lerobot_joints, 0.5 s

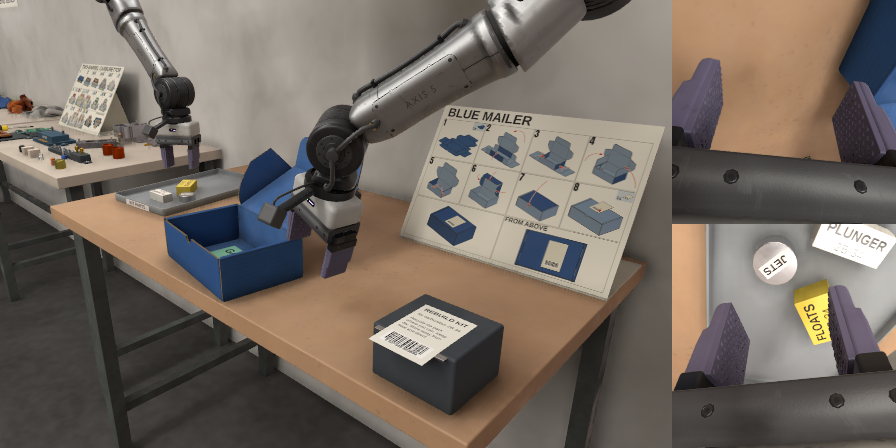R joints 5 78 -101 121 -7 -43 -115, 16 -396 104, 0 0 -100, 54 -84 0, 58. L joints 7 69 -70 120 45 -42 -133, 186 293 120, -4 -32 -95, -12 -94 32, 80. Torso joints 585. Base. Camera 658 810 409, -66 -67 -34, -71 70 0
{"right_j1.pos": 5.5, "right_j2.pos": 78.0, "right_j3.pos": -100.5, "right_j4.pos": 121.0, "right_j5.pos": -7.5, "right_j6.pos": -43.1, "right_j7.pos": -115.4, "right_grip.pos": 62, "left_j1.pos": 6.6, "left_j2.pos": 69.1, "left_j3.pos": -70.2, "left_j4.pos": 119.8, "left_j5.pos": 45.4, "left_j6.pos": -42.1, "left_j7.pos": -132.9, "left_grip.pos": 85, "t1.pos": 585.3, "forward.pos": 0.0, "left.pos": 0.0, "turn_left.pos": 0.0}

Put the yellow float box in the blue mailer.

{"right_j1.pos": 4.5, "right_j2.pos": 80.9, "right_j3.pos": -102.5, "right_j4.pos": 116.5, "right_j5.pos": -13.3, "right_j6.pos": -36.5, "right_j7.pos": -122.3, "right_grip.pos": 62, "left_j1.pos": 6.6, "left_j2.pos": 69.1, "left_j3.pos": -70.2, "left_j4.pos": 119.9, "left_j5.pos": 45.4, "left_j6.pos": -42.1, "left_j7.pos": -132.9, "left_grip.pos": 85, "t1.pos": 585.3, "forward.pos": -0.1, "left.pos": 0.0, "turn_left.pos": 0.0}
